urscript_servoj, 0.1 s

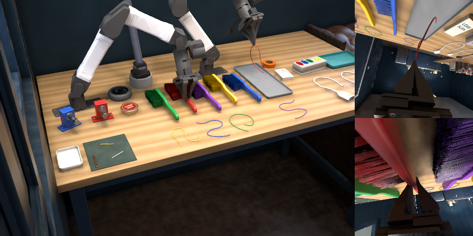R joints 72 34 85 54 123 77, 249 93 871, 55 -7 -83, 13 99 1, 12. L joints -72 -35 124 69 45 -60, 204 439 1024, 76 3 -65, -5 100 -1, 0. Camera 1424 -557 1647, -75 38 -54, 47 88 -2
servoj([1.2523, 0.5890, 1.4788, 0.9446, 2.1456, 1.3519]) # right
rq_move(216) # right
servoj([-1.2599, -0.6045, 2.1565, 1.2049, 0.7770, -1.0452]) # left
rq_move(255) # left

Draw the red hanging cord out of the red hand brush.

rq_move(250) # right
servoj([-1.3762, -0.5981, 2.1565, 1.2041, 0.7538, -1.0557]) # left
